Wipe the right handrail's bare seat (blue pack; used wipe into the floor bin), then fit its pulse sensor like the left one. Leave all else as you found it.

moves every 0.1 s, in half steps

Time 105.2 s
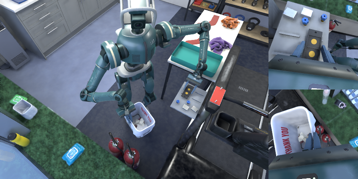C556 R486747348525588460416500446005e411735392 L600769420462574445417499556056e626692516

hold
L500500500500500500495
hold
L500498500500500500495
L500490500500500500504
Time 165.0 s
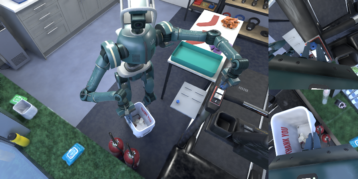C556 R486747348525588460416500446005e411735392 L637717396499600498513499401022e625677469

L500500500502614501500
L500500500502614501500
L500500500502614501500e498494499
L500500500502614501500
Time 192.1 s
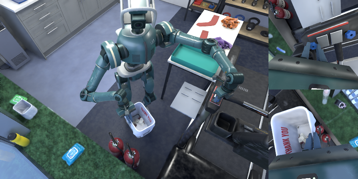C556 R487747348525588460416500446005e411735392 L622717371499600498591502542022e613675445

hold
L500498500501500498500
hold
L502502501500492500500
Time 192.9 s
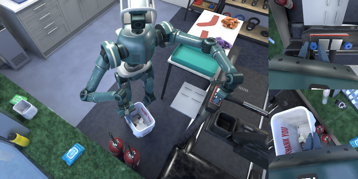C556 R486747348525588460416500446005e411735392 L621717371499600499569501572034e612674445

hold
hold
L500500500500452500500
L500500500500404500500
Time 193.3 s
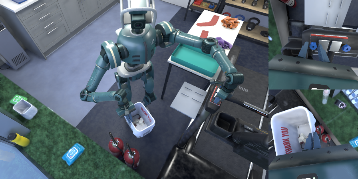C556 R486747348525588460416500446005e411735392 L622717371499600499558502581034e612674445

L500500500500382500500
L500498500498382499500
L500498500498382499500
L500500500500380500500
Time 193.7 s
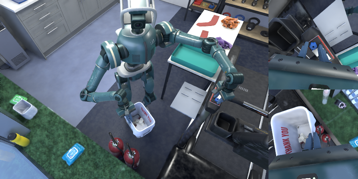C556 R486747348525588460416500446005e411735392 L621717371499600498477501597034e613674445

L500500500500378500500
L500500500500380500500
L500500500500382500500
L499500502500380500500
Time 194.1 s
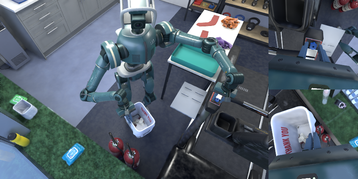C556 R486747348525588460416500446005e411735392 L621717371498600499410499544034e612674445

L499500502501380498500
L502500501501382498500
L500500500500380500500
L500500500498382499500e500488500
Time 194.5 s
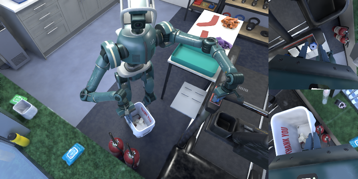C556 R486747348525588460416500446005e411735392 L621717371499600499409498460034e612673445

L500500500498380499500
L500498500500382500500
L500500500500380500500
L500500500500380500500
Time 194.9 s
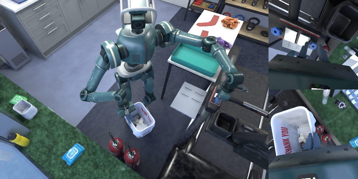C556 R486747348525588460416500446005e411735392 L621717371499600499472498404034e612672445

L500500500500382500500
L500500500500380500500
L500500500501380498500
L499500502500386500500
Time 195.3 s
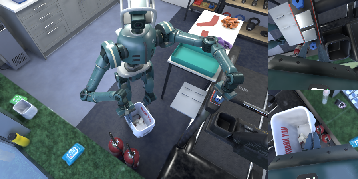C556 R486747348525588460416500446005e411735392 L621717371499600499556500417034e612671445

L499500502500428500500
L502500501500474500466
hold
hold
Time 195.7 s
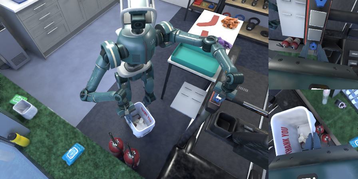C556 R486747348525588460416500446005e411735392 L622717371499600499579500439024e612671446

hold
hold
hold
L500500500500508500500
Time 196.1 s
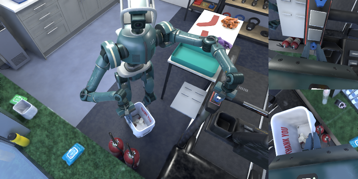C556 R486747348525588460416500446005e411735392 L621717371499600499579500438022e612671446

L500500500500548500500
L500500500500592500500
L500500500500616500500
L500500500500620500500
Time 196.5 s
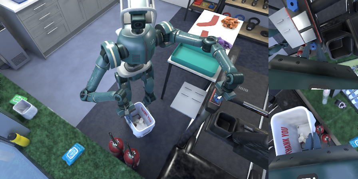C556 R486747348525588460416500446005e411735392 L622717371499600499525499403022e612672446

L500500500500620500500
L500500500502620501500
L500500500502620501500
L500500500502620501500
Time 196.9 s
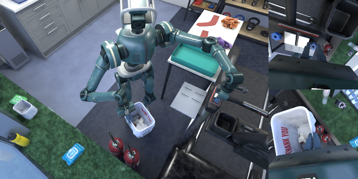C556 R486747348525588460416500446005e411735392 L622717371499600499441498419022e612673446

L500500500502620501500
L500500500502618501500
L500500500502620501500
L500500500502620501500
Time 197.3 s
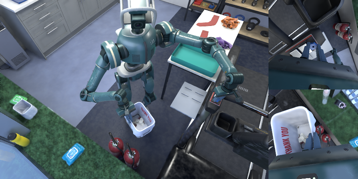C556 R486747348525588460416500446005e411735392 L622717371499600498400499493022e613674446

L500500500502620501500
L500500500502620501500
L500500500502618501500
L500500500502620501500
